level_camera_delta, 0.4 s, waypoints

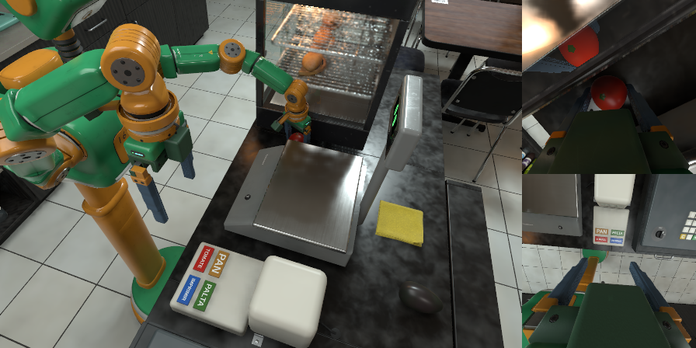R -130 401 302, 0 100 0, -32 0 -95, 80. L 132 746 778, 12 98 15, 71 2 -70, 65. Camera 767, 1 76 65, 100 -1 0

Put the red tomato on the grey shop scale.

R499500499500500500500 L502485496500500500496
